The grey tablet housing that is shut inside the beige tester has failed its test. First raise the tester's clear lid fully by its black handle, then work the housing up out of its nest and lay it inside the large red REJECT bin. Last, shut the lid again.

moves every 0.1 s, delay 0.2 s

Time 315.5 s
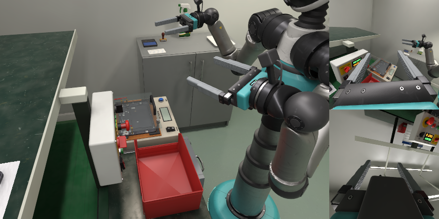C537 R494577486410508457543509410080e588626502 L520566378438507578574473561080e576626343

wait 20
R500502500501500500460
R498509497505499500460
R495518494510498500460
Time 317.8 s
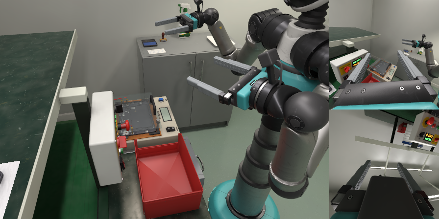C537 R494577486410508457543509410080e588626502 L520566378438507578574473561080e576626343

R494526493514497501463
R494531492517496501500
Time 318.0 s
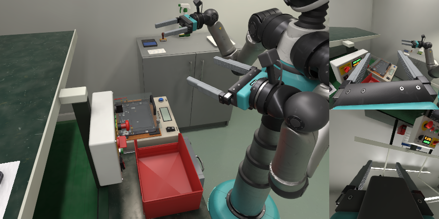C537 R493580485410510457544514412066e588626502 L520566378438507578574473561080e576626343

R494532491518496501500
R494532492518496501500
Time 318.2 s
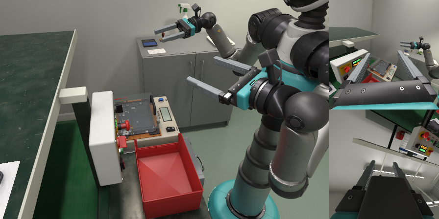C537 R492586483412515456547525415048e590627502 L520566378438507578574473561080e576626343

R495533492518496501500
R496532492518496501500
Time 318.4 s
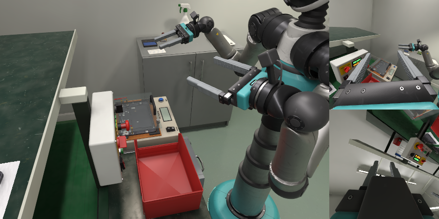C537 R491593481413520455549537421034e591627501 L520566378438507578574473561080e576626343

R498532493518496500500
R499532493518496500500
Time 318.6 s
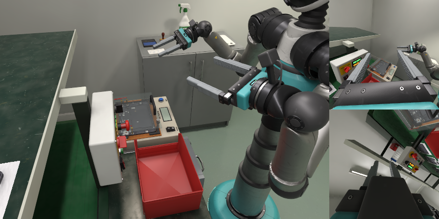C537 R490601479414526456551548429034e593627501 L520566378438507578574473561080e576626343

R500532494518496501500
R500532494518496501500
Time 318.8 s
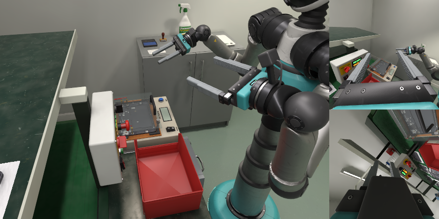C537 R489608478416532457554557438034e595627501 L520566378438507578574473561080e576626343

R501532494518496501500
R502532494518496501500
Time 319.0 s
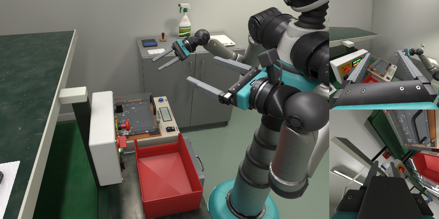C537 R489615476417537459555565448034e597627501 L520566378438507578574473561080e576626343

R504532494518496500500
R504532495518496500500
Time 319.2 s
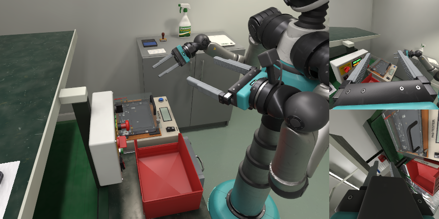C537 R490622475418542462556572460034e599627500 L520566378438507578574473561080e576626343

R505531496517496501500
R505532496517496501500
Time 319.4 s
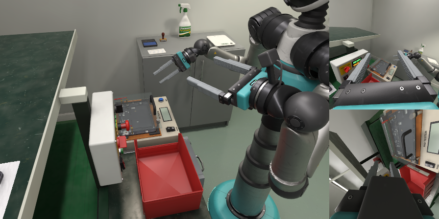C537 R491630473419547465557577472034e601627500 L520566378438507578574473561080e576626343

R506532496518496501500
R506531496518496501500
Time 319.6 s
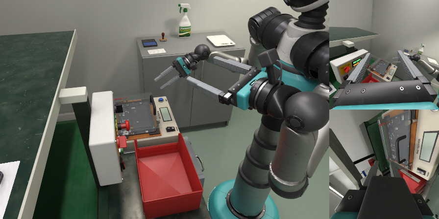C537 R492637473420551469557581484034e603626499 L520566378438507578574473561080e576626343

R506526496515497500500
R504519497511498500500
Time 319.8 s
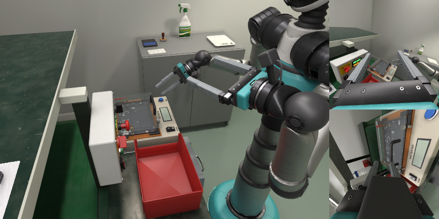C537 R493644472420554474557582498034e605627498 L520566378438507578574473561080e576626343

R502510499506499500500
R501503500
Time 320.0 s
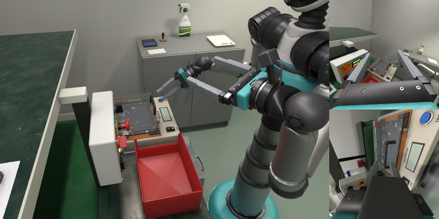C537 R494649471421557478557582508034e607627496 L520566378438507578574473561080e576626343

hold
hold
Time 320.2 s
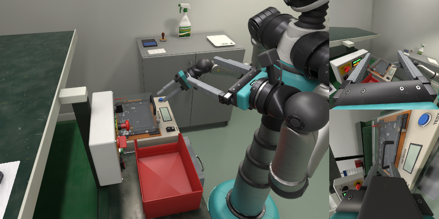C537 R494651471421557480556582511034e607628495 L520566378438507578574473561080e576626343

R494503499
R488507497
R484509496
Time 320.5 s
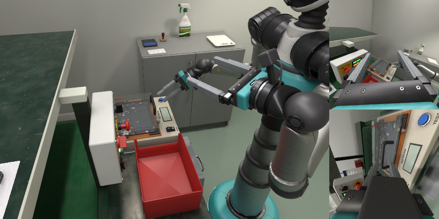C537 R495651470421557480556582511034e607628495 L520566378438507578574473561080e576626343

R483509496
R483509495
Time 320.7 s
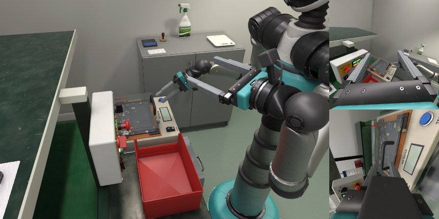C537 R492652470421557480556582511034e605629495 L520566378438507578574473561080e576626343

R483509495
R487508496
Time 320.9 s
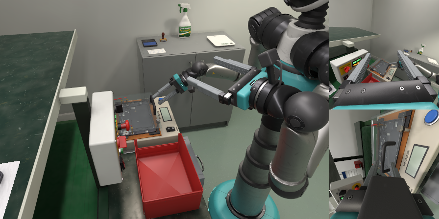C537 R488654469421557480557582511034e601630494 L520566378438507578574473561080e576626343

R491505498
R495503499500499500500
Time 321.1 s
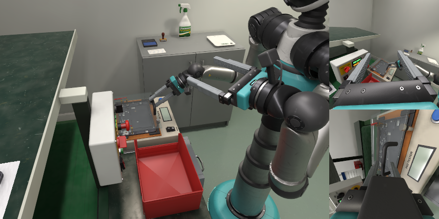C537 R484656468421557480556582511034e597631493 L520566378438507578574473561080e576626343

hold
hold
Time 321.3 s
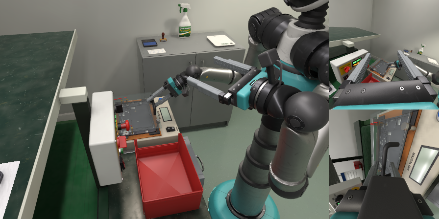C537 R482658467421557480556582511034e595632492 L520566378438507578574473561080e576626343

R501499500500500500473
hold
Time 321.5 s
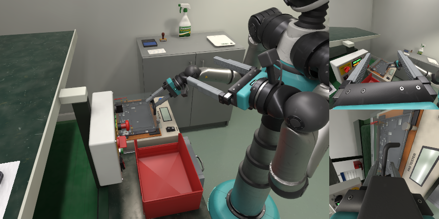C537 R482658467421557479556582512034e595632492 L520566378438507578574473561080e576626343

hold
hold
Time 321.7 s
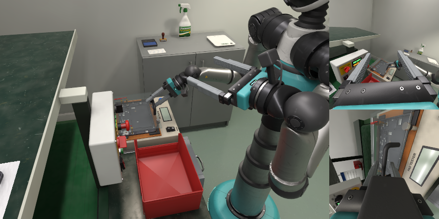C537 R482658467421557479556582512030e595632493 L520566378438507578574473561080e576626343

hold
hold
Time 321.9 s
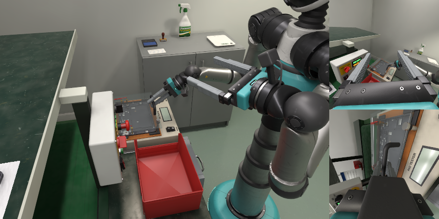C537 R482658467421558479556582512012e595632493 L520566378438507578574473561080e576626343

hold
hold
R498496500e499502496
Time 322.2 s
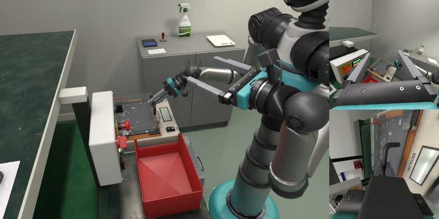C537 R482658467421557479556582511012e595632493 L520566378438507578574473561080e576626343

R497490499e496502497
R494482499500500500500
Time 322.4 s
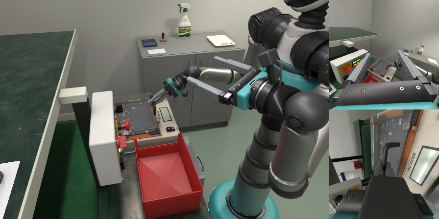C537 R482658467421558479557582511012e595632493 L520566378438507578574473561080e576626343

R490474498500500500500
R484469496501500499500
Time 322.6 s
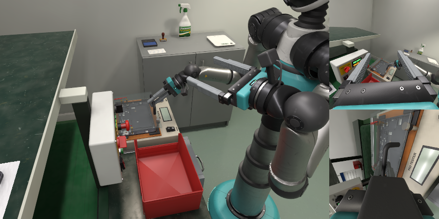C537 R481656467422558479557581511012e594632492 L520566378438507578574473561080e576626343

R477460495501500498500
R470459493501499497500
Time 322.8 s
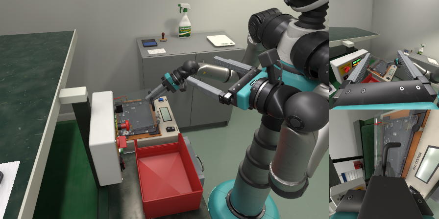C537 R479650467422560479559580511012e591632492 L521566378438507578574473561080e576626343

R464460492501499497500e443489499
R460464491501499497500e440485493
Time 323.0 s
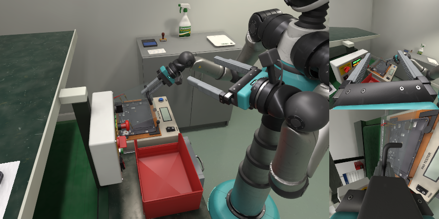C537 R474641466424562480561579511012e583631493 L521566378438507578574473561080e576626343

R456468491501499496500e440479490
R453474490501499494500e441474487
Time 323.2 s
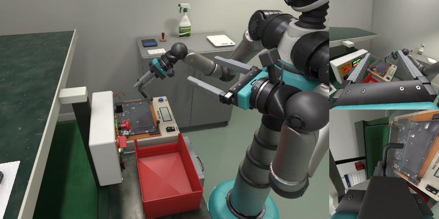C537 R466633464426564481563577512012e570629493 L521566378438507578574473561080e576625343

R452480490501499494500e445471483
R451487490501499494500
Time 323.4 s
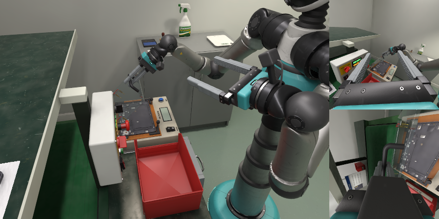C537 R457626462429567481566574512012e557625491 L521566378438507578574473561080e576625343

R450492489502500494500e456461483
R452498490502500494500e462457486
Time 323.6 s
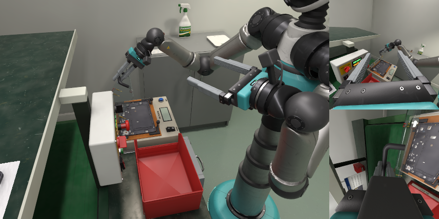C537 R446622460433571481570570514012e544618488 L521566378438507578574473561080e576626343

R456502491501499494500e467457483
R464505492500499496500e473462481
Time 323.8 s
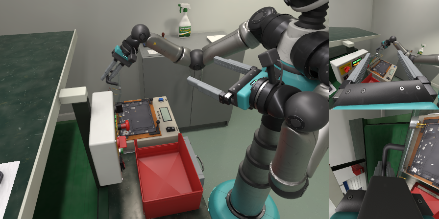C537 R435621458437576483574565514012e533609484 L520566378438507578574473561080e576625343

R471506494500500497500e481466481
R478505496500500498500e486471480
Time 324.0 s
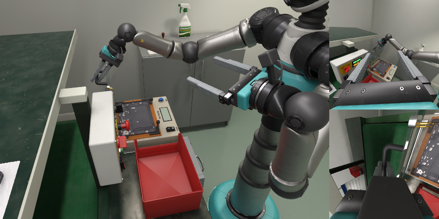C537 R426622456441579483577561515012e526599480 L520566378438507578574473561080e576626343

R483505497501500499510e490475482
R491503499
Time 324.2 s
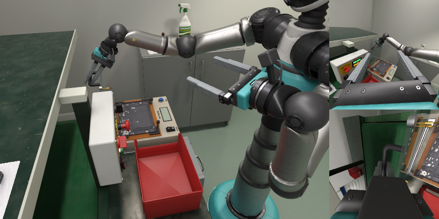C537 R420623455443580483579559516012e521591475 L520566378438507578574473561080e576625343

R498502500
hold
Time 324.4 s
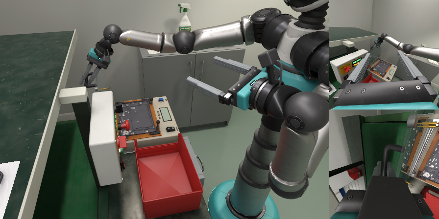C537 R417623454443581483579559516020e518585471 L520566378438507578574473561080e576626343

hold
hold
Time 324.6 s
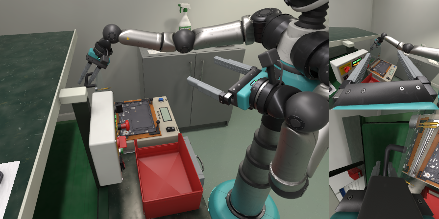C537 R417623454443581484579559516022e518584470 L521566378438507578574473561080e576626343

R506495502
R511487504
R509481503
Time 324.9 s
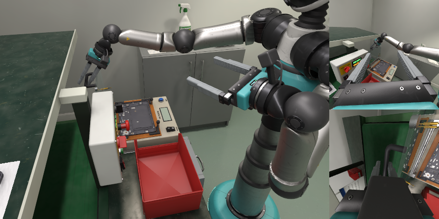C537 R417623454443581484579559516022e518584470 L520566378438507578574473561080e576626343

R503482501499500501500
R495487498499500503500
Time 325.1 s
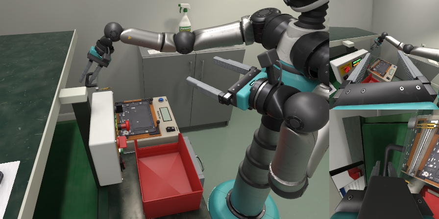C537 R419621455443581484579559516022e519586473 L520566378438507578574473561080e576626343

R489493498499500504500
R487505497500500503500
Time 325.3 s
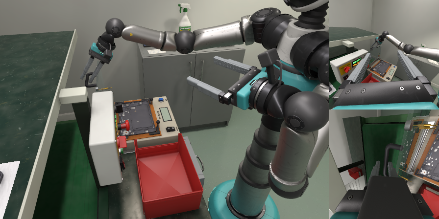C537 R420618456444581483579559516023e519586474 L520566378438507578574473561080e576626343

R487508497500500502500
R493507498
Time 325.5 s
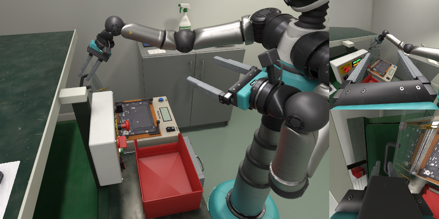C537 R418616455441579483577561515022e518584473 L521566378438507578574473561080e576625343

hold
hold
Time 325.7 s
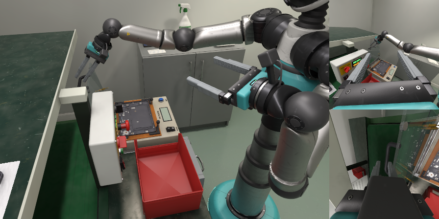C537 R415617454440578483576563515022e517582471 L520566378438507578574473561080e576626343

R505491502
R511482504500500500496
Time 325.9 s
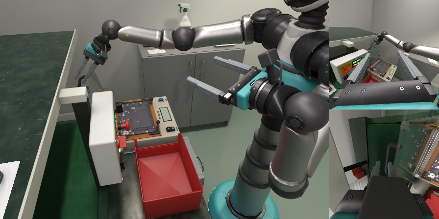C537 R414618454440578483576563515022e517581470 L520566378438507578574473561080e576626343

R520475506500500497500
R529475508501500494500e505506516
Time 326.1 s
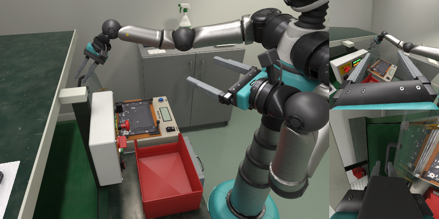C537 R415616454439578483576563516022e518582472 L520566378438507578574473561080e576626343

R537489508
R543509508501500498500
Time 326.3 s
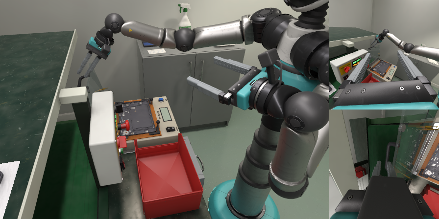C537 R419611456441579483577562515018e519584475 L520566378438507578574473561080e576626343

R545521508501501498500
R545526507e529535526
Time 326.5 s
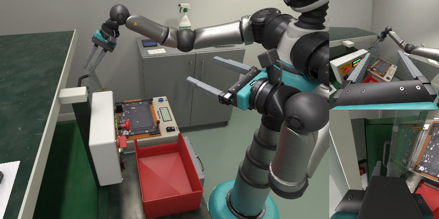C537 R427608457443580484579559516018e521588480 L520566378438507578574473561080e576626343

R543529507501500498500
R541532508501500497500
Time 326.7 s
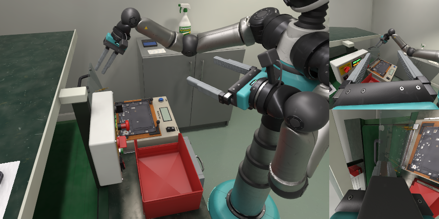C537 R437612459443581485580558516018e527596487 L520566378438507578574473561080e576626343

R540535510502500494500
R538536512503501491500e525515516
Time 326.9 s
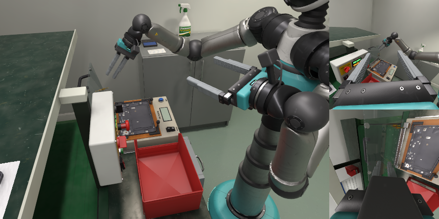C537 R446618460444582486580558516018e533603492 L520566378438507578574473561080e576625343

R536539513503501488500e520512512
R534541514504500486500e516509509
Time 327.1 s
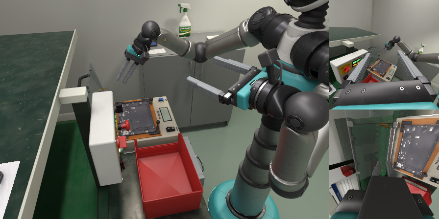C537 R455625463447584487582555517018e540607498 L520566378438507578574473561080e576625343

R531542513505500484500
R529544511505501483500
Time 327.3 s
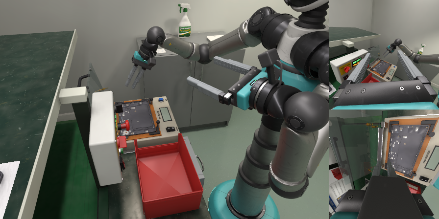C537 R464634465454588489587547517018e545610500 L520566378438507578574473561080e576626343

R525547508504501484500
R521549506503500485500
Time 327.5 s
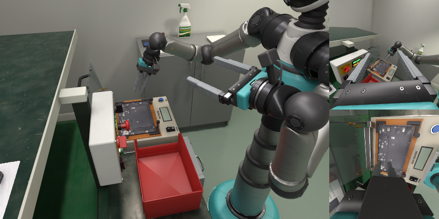C537 R471643468465593492592536518018e548612502 L520566378438507578574473561080e576626343

R516544504503500486500e500509489
R511537502502500488500e497508486
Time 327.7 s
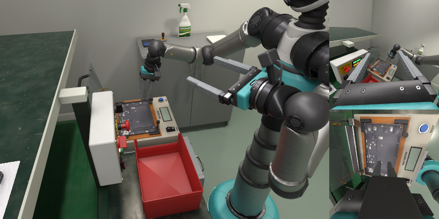C537 R477654470477597496595524518018e549613502 L520566378438507578574473561080e576626343

R507526500502500492500
R504516500501500495500
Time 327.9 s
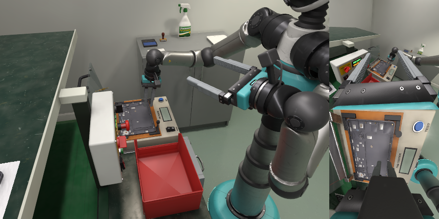C537 R480664471488599498597512519018e549615499 L520566378438507578574473561080e576626343

R501508500
R500502500
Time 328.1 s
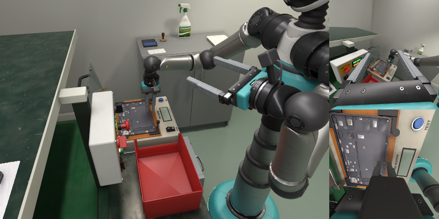C537 R482670471495600499598505519018e548616497 L520566378438507578574473561080e576625343

hold
hold
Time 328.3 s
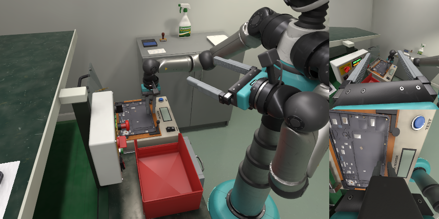C537 R483672471497600499598503519018e548616496 L520566378438507578574473561080e576625343

hold
hold
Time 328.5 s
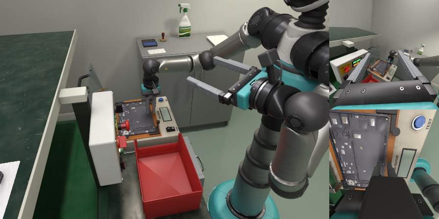C537 R483672471497600499598504519018e548616496 L520566378438507578574473561080e576626343

R501501501
R502503501
R503504501501500500500
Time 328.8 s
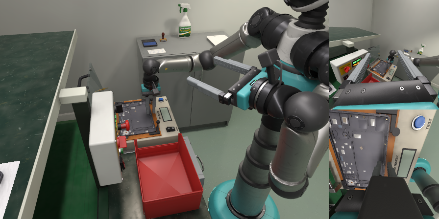C537 R483672471497600499598504519018e548616496 L520566378438507578574473561080e576626343

R502505501
R500505500
